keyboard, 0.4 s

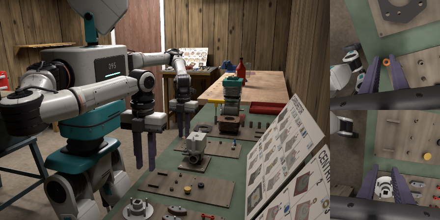R -70 385 732, 0 100 0, 93 0 -36, 30. L 76 468 1183, 0 100 0, 87 -1 -48, 22. Base. Camera 480, -1 28 96, 100 3 0

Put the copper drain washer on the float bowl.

L> a1 r6 q4
